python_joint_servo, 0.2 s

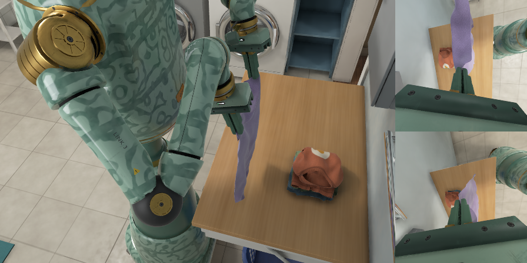R joints 41 27 -56 137 147 165 93, 319 -103 1214, 29 5 -96, -96 1 -29, 3. L joints 72 44 -86 138 90 -100 14, 322 105 1219, 26 -21 -94, -89 32 -32, 2. Torso joints 594. Base. Camera 416 -638 1790, -24 64 -73, 96 28 -6
right.servo_j([0.715, 0.468, -0.975, 2.393, 2.564, 2.875, 1.629])
right.gripper.move(0.003)
left.servo_j([1.263, 0.766, -1.493, 2.416, 1.574, -1.744, 0.238])
left.gripper.move(0.002)
torso.move(0.594)
base.move(0.000, 0.000, 0.000)

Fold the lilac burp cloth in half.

right.servo_j([0.694, 0.488, -1.008, 2.435, 2.535, 2.876, 1.653])
right.gripper.move(0.006)
left.servo_j([1.265, 0.746, -1.530, 2.445, 1.563, -1.788, 0.305])
left.gripper.move(0.003)
